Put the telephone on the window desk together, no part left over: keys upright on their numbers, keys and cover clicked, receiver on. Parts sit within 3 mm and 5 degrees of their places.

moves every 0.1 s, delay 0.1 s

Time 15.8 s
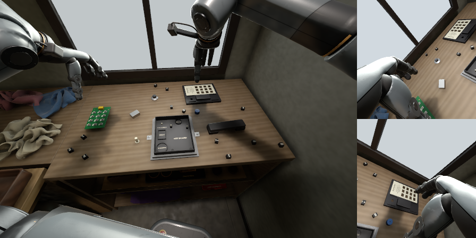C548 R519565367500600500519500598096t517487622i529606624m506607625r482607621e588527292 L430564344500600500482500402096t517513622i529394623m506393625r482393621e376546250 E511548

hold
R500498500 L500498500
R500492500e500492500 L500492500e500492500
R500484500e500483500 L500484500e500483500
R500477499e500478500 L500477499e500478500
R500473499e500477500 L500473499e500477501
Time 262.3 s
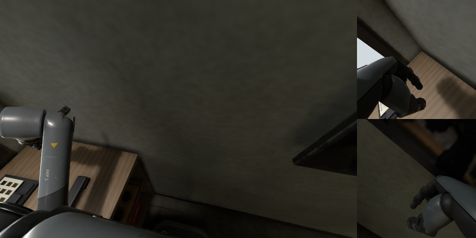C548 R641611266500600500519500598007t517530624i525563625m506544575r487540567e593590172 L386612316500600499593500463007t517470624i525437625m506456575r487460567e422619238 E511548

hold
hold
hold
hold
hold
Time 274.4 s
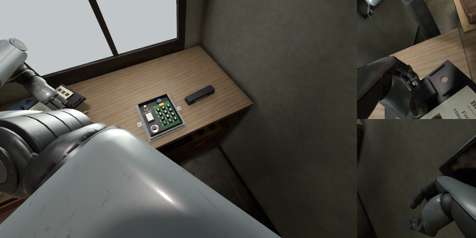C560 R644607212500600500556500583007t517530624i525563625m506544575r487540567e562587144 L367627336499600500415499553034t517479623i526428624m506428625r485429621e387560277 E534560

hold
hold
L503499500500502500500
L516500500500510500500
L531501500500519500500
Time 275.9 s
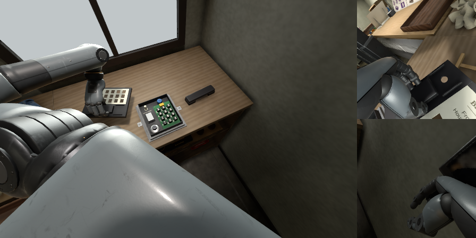C560 R644608212500600500556500583007t517530624i525563625m506544575r487540567e562587144 L420629338499600500513500599034t517479623i526428624m506428625r485429621e390550292 E534560

L546500500500529500500e518483538
L543500500500527499500e519486534
L540500501500525499500e517500529
L539500501500524499500
L541501501500525498500e515531520
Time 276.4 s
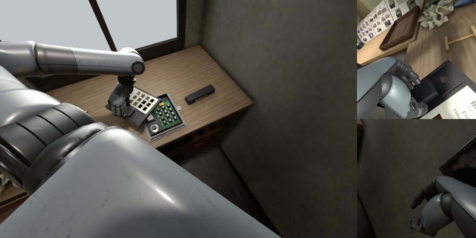C560 R644607212500600500556500583007t517530624i525563625m506544575r487540567e562586144 L443630338498600500561501579034t517479623i526428624m506428625r485429621e399548310 E534560

L544503501500527499500e520529524
L544503501500526499500e525524526
R501500499 L533509501500519499500e521517520
L519514500500511500500e513511512
L507510500e506506505
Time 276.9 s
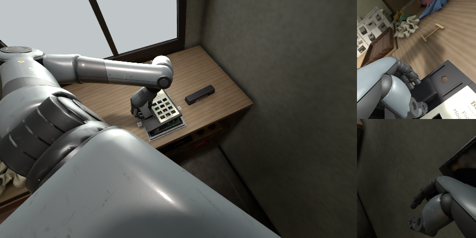C560 R644607212500600500556500583007t517530624i525563625m506544575r487540567e562586144 L462632339499600500587501549034t517479623i526428624m506428625r485429621e408559319 E534560

R499500501 L500503500501501499500e501499501
hold
R500500500
hold
hold
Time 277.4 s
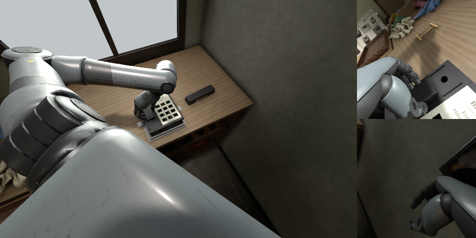C560 R644607212500600500556500583007t517530624i525563625m506544575r487540567e562586144 L464635339499600500589500545034t517479623i526428624m506428625r485429621e410560321 E534560

L500502500
L500506500500502500500e502502501
L500509500e504500503
L500508500e503498503
L500505500e502498502
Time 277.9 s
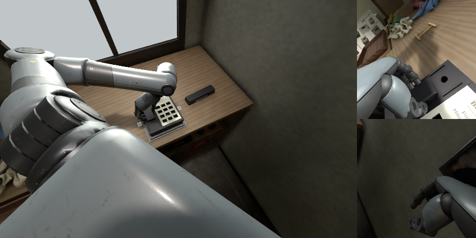C560 R644607212500600500556500583007t517530624i525563625m506544575r487540567e562587144 L464638339499600500590501544034t517479623i526428624m506428625r485429621e411561322 E534560

hold
hold
L500500500
L500500500501501500500
Le501495502
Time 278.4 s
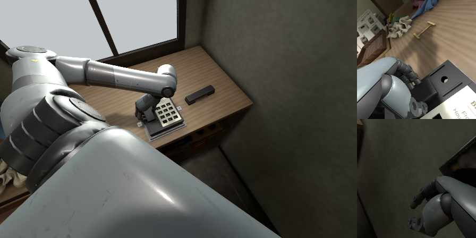C560 R644608212500600500556500583007t517530624i525563625m506544575r487540567e562587144 L464639339499600501590500543034t517479623i526428624m506428625r485429621e411561322 E534560

L499501500
L500502500e502495503
L500505500e502496503
L500505500e503497503
L500504500
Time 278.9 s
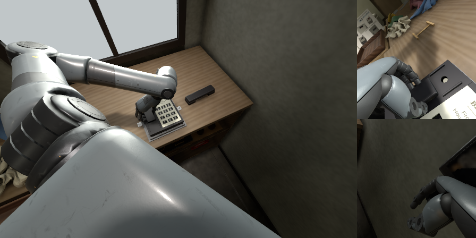C560 R644607212500600500556500583007t517530624i525563625m506544575r487540567e562587144 L464641339499600501590500543034t517479623i526428624m506428625r485429621e412559323 E534560

hold
hold
hold
L500503500
L500507500
L500509500
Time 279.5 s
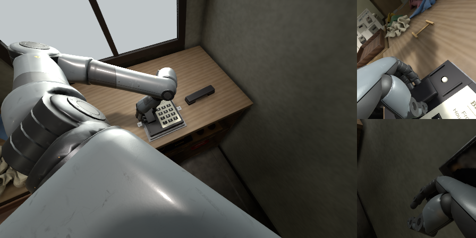C560 R644608212500600500556500583007t517530624i525563625m506544575r487540567e562587144 L464642340499600502590500543034t517478623i526428624m506428625r485429621e412559324 E534560

L500513500
L500516500t503468490i499515496m500511497r500504499
R500499502 L500518500
L500519500
L500518500
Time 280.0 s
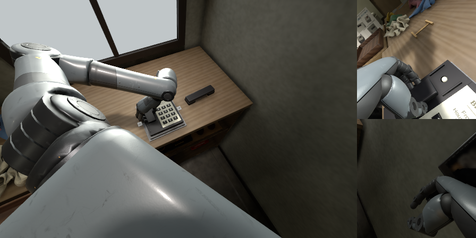C560 R644608212500600500556500583007t517530624i525563625m506544575r487540567e562587146 L464643341499600503591500542034t517478623i526427624m506428624r485428621e412560325 E534560

L499502504499500500500
hold
R500499503 L500503503
hold
L500502503501500500500
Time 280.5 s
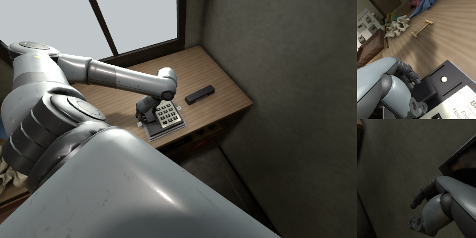C560 R644608212500600500556500583007t517530624i525563625m506544575r487540567e562587145 L464642340499600502591500542034t517478623i526427624m506428624r485428621e412559324 E534560

L500501502
hold
L500501501
L500499501
L500498501
L500497501
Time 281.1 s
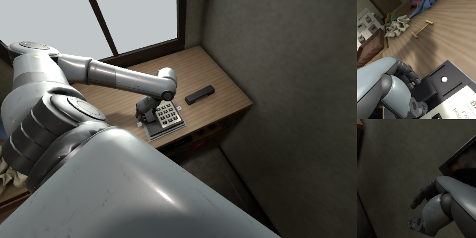C560 R644608212500600500556500583007t517530624i525563625m506544575r487540567e562587144 L464642339499600502590500543034t517478623i526427624m506428625r485428621e412559324 E534560

hold
hold
L500498501
L500500501
L500501501
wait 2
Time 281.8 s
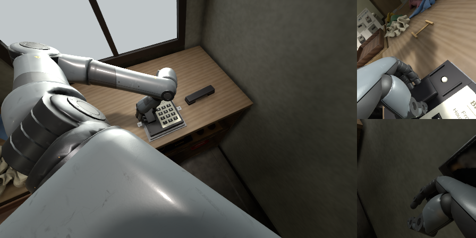C560 R644608212500600500556500583007t517530624i525563625m506544575r487540567e562587144 L464642340499600502590500543034t517478623i526427624m506428625r485428621e412559324 E534560

Lt501483496i499508498m500506498r500502500
L499501501t500499500i500501500m500501500r500501500
Lt500501500i500499500m500499500r500499500
Lt500501500i500498500m500498500r500498500
L500501501t500501500i500498500m500497500r500497500
Lt500502500i500497500m500497500r500497500
Lt500508499i501493500m500492500r499493500
Lt500506500m500491500r500495500
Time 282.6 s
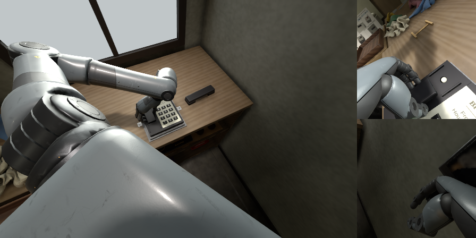C560 R644608212500600500556500583007t517530624i525563625m506544575r487540567e562587144 L464642340499600502590500543041t517482624i526424624m506425624r485424621e412559324 E534560

Li500497500m500492500
Li500501500m500495500
L500495500t500499500
L500484500m500498501
L500476500m500502500
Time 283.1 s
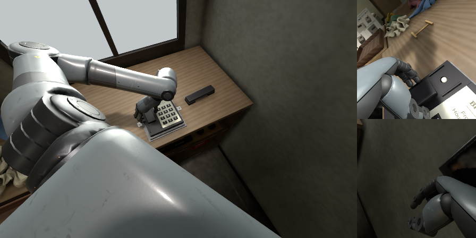C560 R644608212500600500556500583007t517530624i525563625m506544575r487540567e562587144 L464640340499600502591500542053t516487624i527420624m506416624r484420621e412557323 E534560

L500474499m500504500
L500480499
L500491500
hold
hold
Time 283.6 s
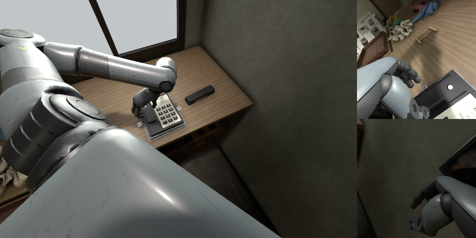C560 R644608212500600500556500583007t517530624i525563625m506544575r487540567e562587144 L464631340499600503591499542050t517487623i527420624m506420624r484420621e411552323 E534560

hold
L515500509500488500500t500502500i500498500m500498500r500498500e512510509
L532500518500476500500e526512520
L544500524499469499500r500498500e535510525
L549500528500465499500e539510524
